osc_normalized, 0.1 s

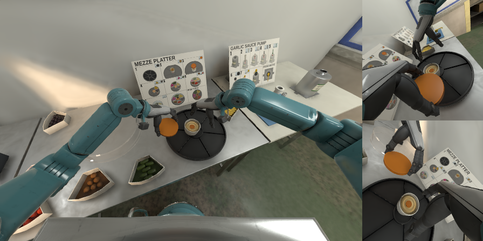R 500 -97 134, -1 0 -100, 69 72 -1, 96, tips 15 -12 123, 24 104 125, 6 107 125. L 457 61 135, -11 -17 -98, -74 67 -4, 87, tips 15 5 124, 24 -97 126, 6 -97 126. Base. Head 0 52. Camera 147 0 567, 62 0 -78, 0 -100 0

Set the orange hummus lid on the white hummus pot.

[0.032, 0.067, -0.058, 0.000, -0.005, 0.003, -1.00, 0.000, 0.000, 0.000, 0.000, 0.000, 0.000, 0.000, 0.000, 0.000, -0.041, 0.102, 0.007, 0.000, 0.000, 0.000, -0.50, 0.000, 0.000, 0.000, 0.000, 0.000, 0.000, 0.000, 0.000, 0.000, 0.000, 0.000, 0.000, 0.000, 0.000]
